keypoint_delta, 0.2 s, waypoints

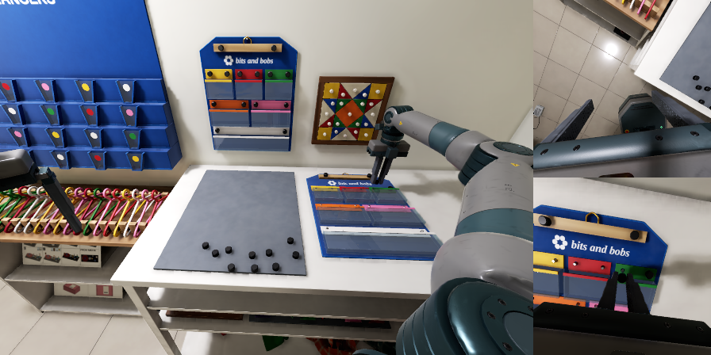R 445 480 715, 0 100 0, 100 0 -4, 18. L -447 320 273, 0 100 0, 82 0 58, 128. Base. Head -35 33. Camera 1339, 0 55 84, 100 0 0

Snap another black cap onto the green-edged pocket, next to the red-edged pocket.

R499500499519500500483500501 L500500500500500500500500500 B500500500 E501500
